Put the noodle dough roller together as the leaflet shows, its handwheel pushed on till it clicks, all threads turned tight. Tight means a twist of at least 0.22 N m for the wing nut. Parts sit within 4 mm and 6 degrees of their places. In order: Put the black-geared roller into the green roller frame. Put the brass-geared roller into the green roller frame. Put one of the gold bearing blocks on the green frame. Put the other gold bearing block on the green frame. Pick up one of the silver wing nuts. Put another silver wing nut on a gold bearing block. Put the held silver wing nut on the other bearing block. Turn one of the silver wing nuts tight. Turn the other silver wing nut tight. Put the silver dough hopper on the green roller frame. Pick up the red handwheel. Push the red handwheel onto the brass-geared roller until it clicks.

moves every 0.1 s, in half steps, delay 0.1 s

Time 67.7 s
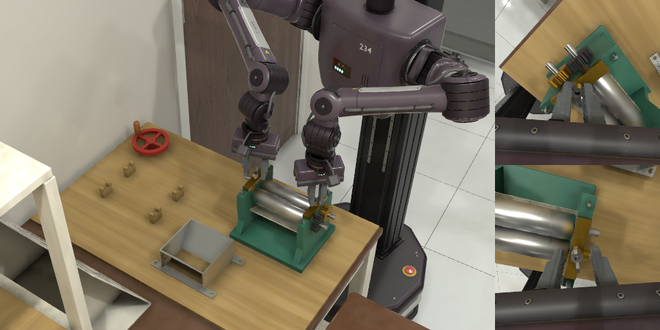C543 R511817581500600500404500527028e494723650 L548817557500600500401500483013e617724543

hold
hold
hold
R500498502500524500500 L500500502498524502500
R500498502500566500500 L500500502498566502500e496490506
R500498502500594502500 L500500502500594500500
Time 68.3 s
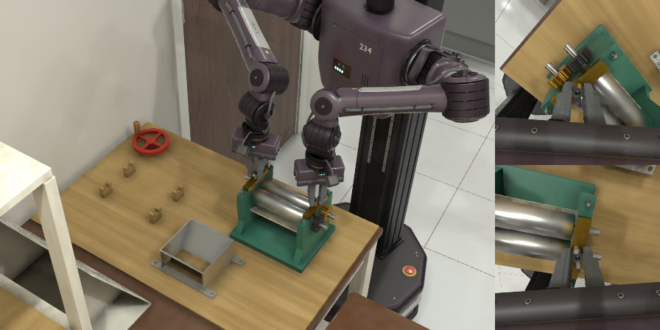C543 R511817581500600500406500534014e494724650 L548817557500600500400500490013e617724543

R500498502500604502500e498508496 L500500502500604500500e492482512
R500498502500606500500e502500498 L500500502500606500500
R500498502500606500500e504498498 L502500502498606500500
R500498502500604502500 L502500502498606500500e496498502
R500498502500604502500e502500496 L502500502500606500500
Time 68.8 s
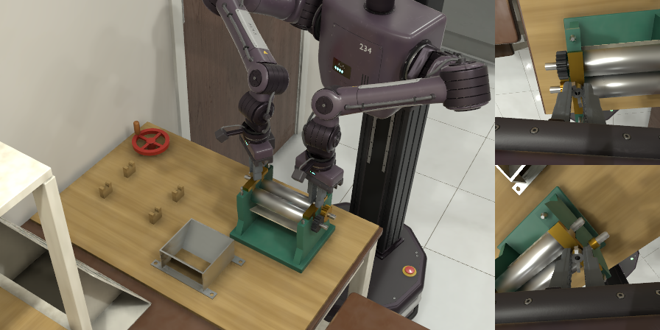C543 R511817581500600500474500597014e493726650 L548817557500600500435500576013e617719546

R500498502500604500500e504494498 L502500502500604500500e494498502
R500498502500604500500e504498498 L502500502500604500500e496510494
R500498502500606502500e502502496 L502500502500606500500
R500498502500606502500e500502498 L502500502500606500500e494502500
R500498502500604500500e500502498 L502500502498606500500e494508496
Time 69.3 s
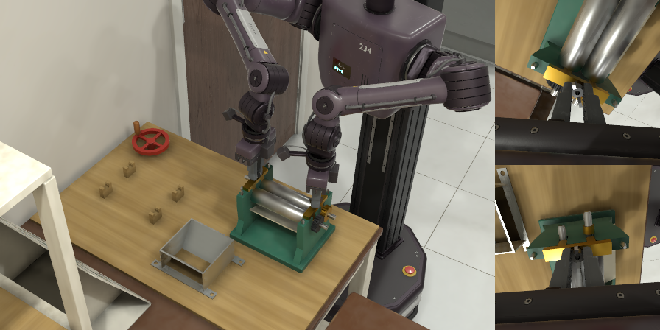C543 R511817581500600500567500574014e493726650 L548817557499600500529500596013e617719546

R500498502500604500500e502500498 L502500500498604500500
R500498502500604500500e500502498 L502500500500604500500e492498504
R500498502500604500500e500502498 L502500500498606498500e492504498
R500498502500606502500 L502500500498606500500
R500498502500606502500e490520498 L500500500500604500500
